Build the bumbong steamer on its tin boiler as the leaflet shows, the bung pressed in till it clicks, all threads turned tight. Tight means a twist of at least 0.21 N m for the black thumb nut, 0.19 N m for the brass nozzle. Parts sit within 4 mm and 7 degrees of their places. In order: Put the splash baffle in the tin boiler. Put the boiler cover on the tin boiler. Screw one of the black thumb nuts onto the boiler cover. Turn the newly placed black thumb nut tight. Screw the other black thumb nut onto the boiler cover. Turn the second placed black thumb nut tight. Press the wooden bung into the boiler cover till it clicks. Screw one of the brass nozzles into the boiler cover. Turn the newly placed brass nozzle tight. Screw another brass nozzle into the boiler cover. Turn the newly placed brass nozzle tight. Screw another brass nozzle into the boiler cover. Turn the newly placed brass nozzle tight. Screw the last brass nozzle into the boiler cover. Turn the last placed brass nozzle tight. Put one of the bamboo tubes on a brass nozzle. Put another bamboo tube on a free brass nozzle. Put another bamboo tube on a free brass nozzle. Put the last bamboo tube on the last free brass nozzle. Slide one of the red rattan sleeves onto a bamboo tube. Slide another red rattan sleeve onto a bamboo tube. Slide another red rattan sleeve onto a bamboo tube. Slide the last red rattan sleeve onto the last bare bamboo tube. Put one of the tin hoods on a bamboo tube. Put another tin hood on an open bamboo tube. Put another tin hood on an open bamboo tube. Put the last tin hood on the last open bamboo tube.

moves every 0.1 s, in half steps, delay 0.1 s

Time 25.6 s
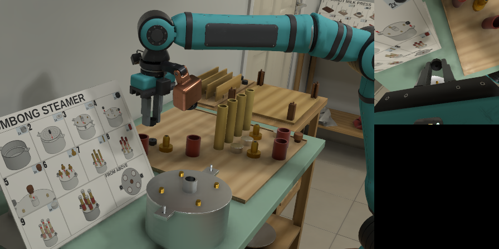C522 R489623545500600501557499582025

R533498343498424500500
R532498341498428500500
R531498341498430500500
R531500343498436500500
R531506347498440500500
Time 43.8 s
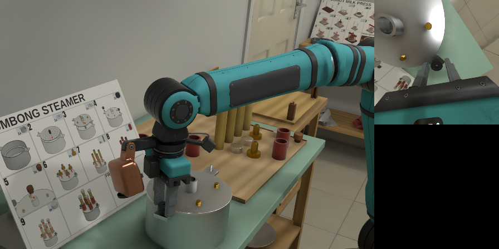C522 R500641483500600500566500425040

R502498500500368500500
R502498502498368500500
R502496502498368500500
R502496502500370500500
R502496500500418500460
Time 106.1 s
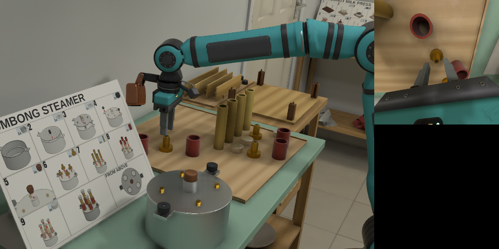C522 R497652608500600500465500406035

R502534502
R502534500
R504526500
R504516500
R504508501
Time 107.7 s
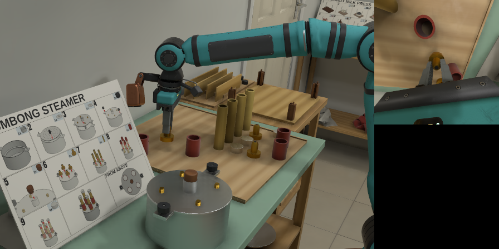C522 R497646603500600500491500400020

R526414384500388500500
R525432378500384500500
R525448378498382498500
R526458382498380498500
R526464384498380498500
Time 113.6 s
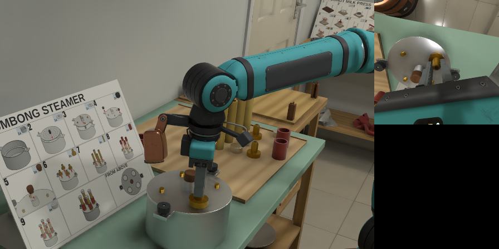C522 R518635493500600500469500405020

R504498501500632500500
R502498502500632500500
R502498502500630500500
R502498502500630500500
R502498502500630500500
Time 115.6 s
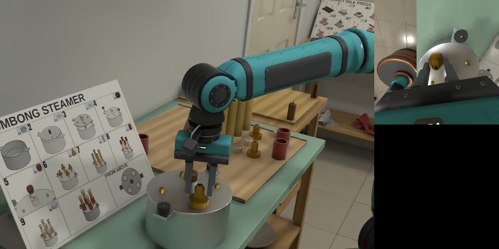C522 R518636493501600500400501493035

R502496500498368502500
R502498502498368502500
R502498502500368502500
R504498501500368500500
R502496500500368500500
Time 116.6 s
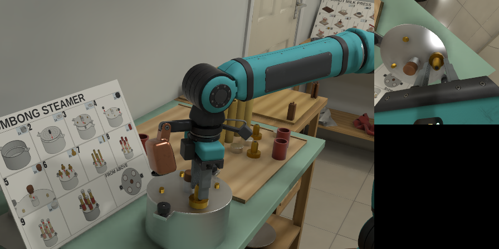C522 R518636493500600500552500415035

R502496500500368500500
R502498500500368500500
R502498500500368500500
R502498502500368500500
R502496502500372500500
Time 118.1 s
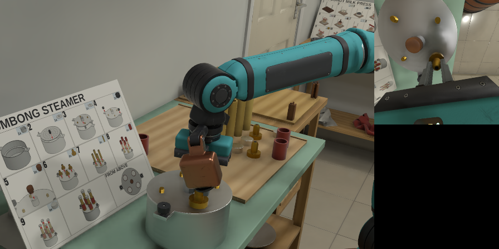C522 R518636493500600500590500456020

R502498500500632500500
R502498500500632500500
R502498502500632500500
R502498502500632502500
R502498502500632502500
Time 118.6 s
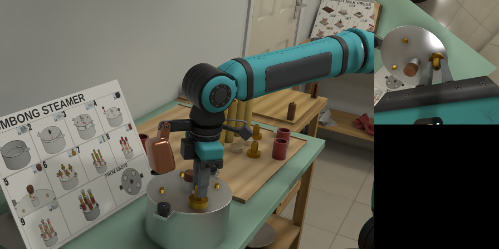C522 R518636493501600500510500400020

R502498502500632500500
R502498502500632500500
R502498502500632500500
R502498502502632500500
R502498502502632500500
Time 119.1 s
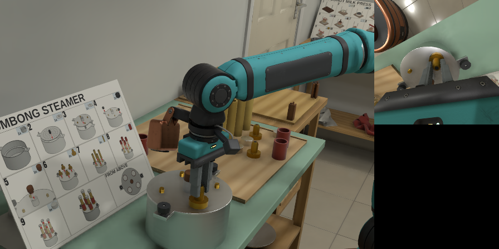C522 R518636492500600499420500439020

R502498502502632500500
R502498502502632500500
R502498502502632500500
R502498502500630500500
R502498502500610500500
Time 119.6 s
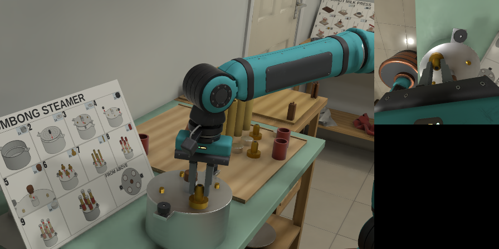C522 R518636492500600500407500536020

R502498502500584500500
R502498502500548500500
hold
hold
hold
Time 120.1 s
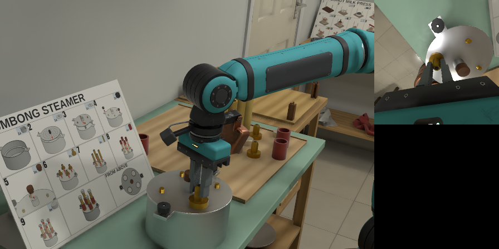C522 R518636492500600500435500576020

R504498501500454500515
R504498501500410500500
R502498502500374500500
R502498502500368500500
R502498500500368500500
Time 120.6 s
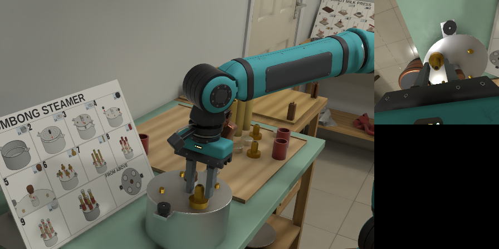C522 R518636493500600500405500532035

R504496500500368502500
R504496500500368502500
R504496501500368502500
R502498502500368500500
R502498502500368500500
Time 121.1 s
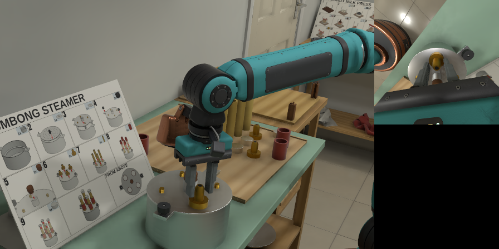C522 R518636493500600500423500436035

R502496502500368500500
R502496502500368500500
R502496500498368500500
R502498500498368500500
R504498500498368500500
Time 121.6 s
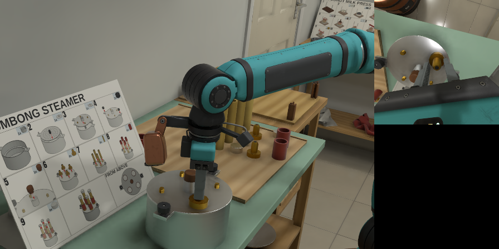C522 R518636493501600500514500401035

R504496501500368500500
R502496502500368500500
R502496502500368500500
R502498502498368500500
R502498500498368500500
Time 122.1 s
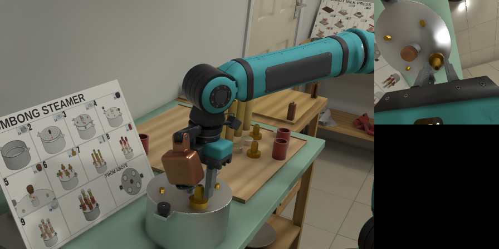C522 R518636493500600501592500460035

R502498500500368500500
R502498500500372500500
R502496502500396500500
R502496502500432500465
R502496502500504500500
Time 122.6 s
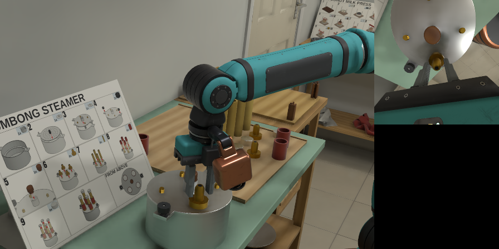C522 R518636493500600500586500550033

R504498500500570500500
R504498500500618500500
R504498500500632500500
R502498500500634500500
R502498500500632500500
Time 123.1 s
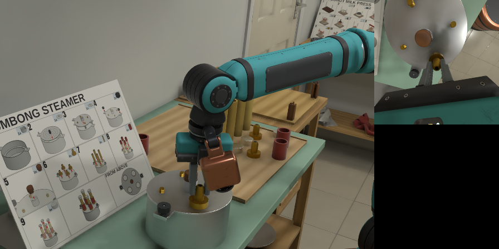C522 R518636493500600500600500492020

R502498500500632500500
R502498500500632500500
R502498500500632500500
R502498500500632500500
R500498500500632500500
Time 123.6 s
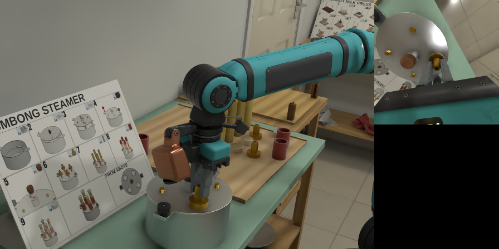C522 R518636493500600500545500411020

R500498500500632500500
R500498500500632500500
R500498502500632502500
R500498502500632502500
R500498502500632500500
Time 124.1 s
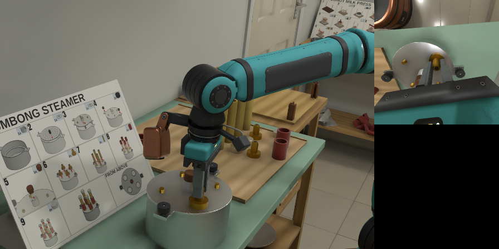C522 R518636492500600500448500415020

R502498502500632500500
R502498502502632500500
R502498504502632500500
R502498504502632500500
R502498504502632500500
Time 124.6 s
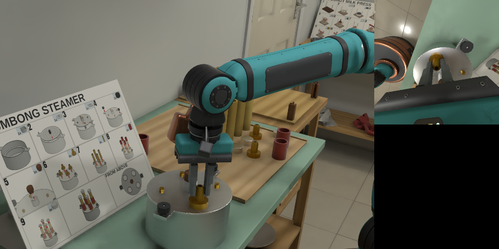C522 R518636492500600499400500500020

R502498504502628500500
R502498504502606500500
R504498503500576500500
R504498503500540500500
hold
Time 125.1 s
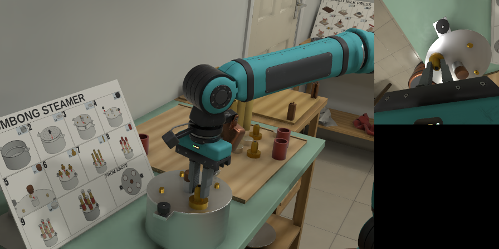C522 R517636492499600500431500573020

R504498503502504500500
hold
hold
R504504503502454500515
R504510503502410500500
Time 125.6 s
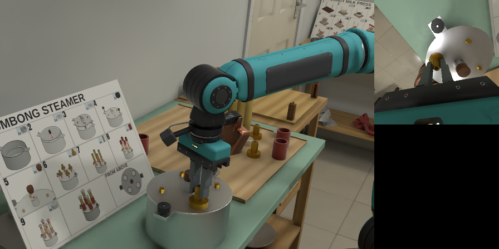C522 R518636492499600500434500575020

R502514502502374500500
R502512500500366500500
R502508500500364500500
R504502501500364500500
R502498502500364500500
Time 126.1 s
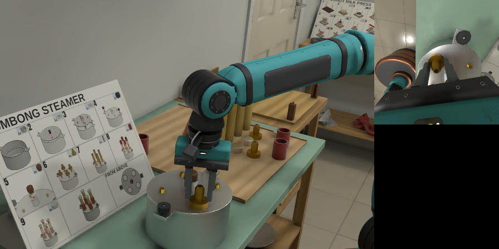C522 R518639493500600500400500490035

R502498500500364500500
R502498500500364500500
R504498500500364502500
R504496501498364502500
R502496502498366500500
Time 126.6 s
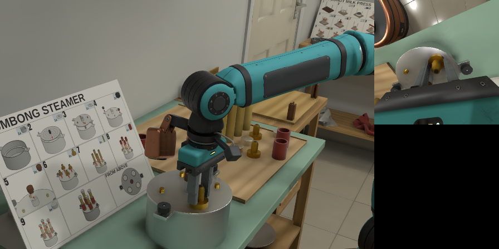C522 R518640492500600500459501409035

R502496502500366500500
R502498500500366500500
R504496500500364500500
R502496502498364500500
R502496502498364500500
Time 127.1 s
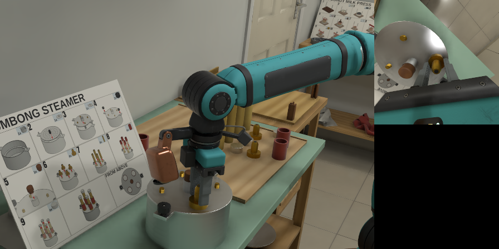C522 R518639492500600501558500419035

R502498502500364500500
R502498502500364500500
R502498500500364500500
R502496502500364500500
R502496500500364500500
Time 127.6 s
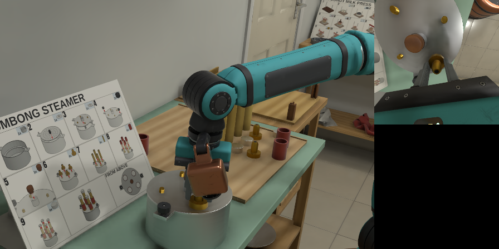C522 R518639493500600500600500510035

R502496500500366500500
R502498500500394498500
R502500502500432500465
R502500502500500500500
R502500502500566500500
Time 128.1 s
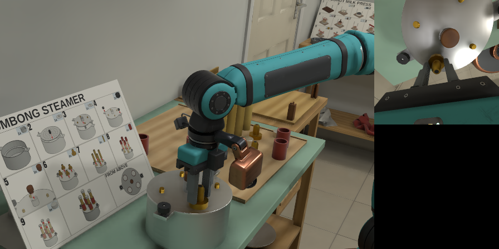C522 R518640493500600500562500579020

R504500500500614500500
R504500500500630500500
R502502500500632500500
R502502500500634500500
R502502500500634500500
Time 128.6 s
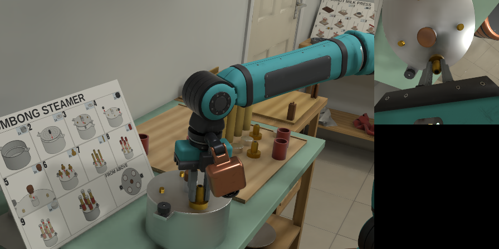C522 R518640493500600500600500506020

R502504500500634500500
R502504500500632500500
R502506500500632500500
R502506500500632500500
R502506500500632500500
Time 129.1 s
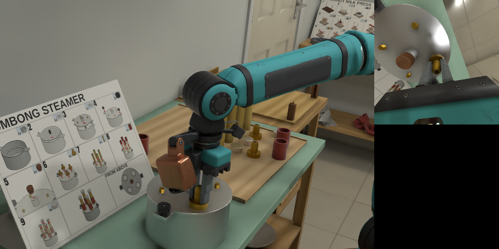C522 R518640493500600500557500418020

R502508500500634500500
R500508500500634500500
R500508500500634500500
R500510502500632500500
R500510502500632500500
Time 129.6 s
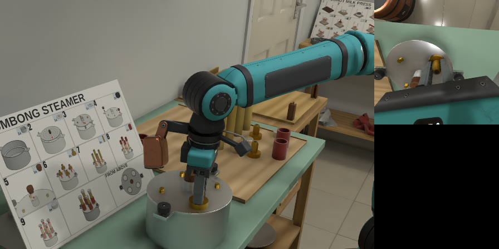C522 R518640492500600500460500408020

R500510502500632500500
R502510502500632500500
R502510502500634500500
R502510502500634500500
R502510502500632500500
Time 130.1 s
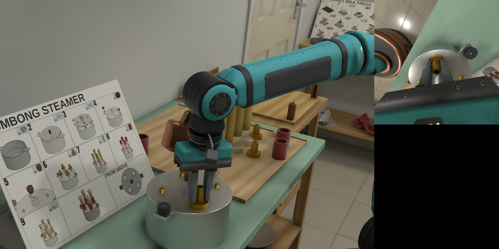C522 R518640492500600500401500485020

R502508502500608500500
R502508500500576500500
R502508500500542500500
hold
hold
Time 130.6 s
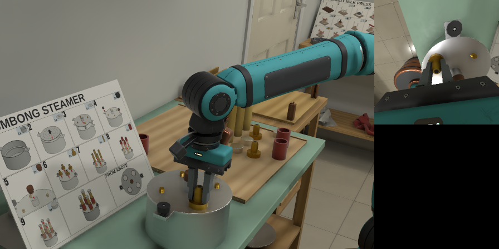C522 R518640493500600500412500547020

hold
R502502500500502500515
R502492500
R502472500
R504448501
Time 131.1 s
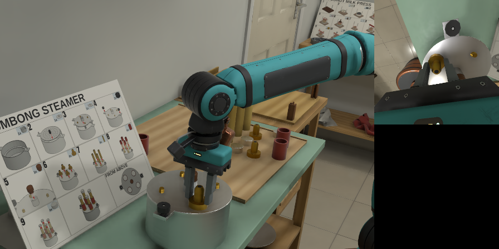C522 R517640493500600500412500548035

R507434507500496500500
R510436517500490500500
R520452544500480500500
R532470577500468500500
R546490611500450500500
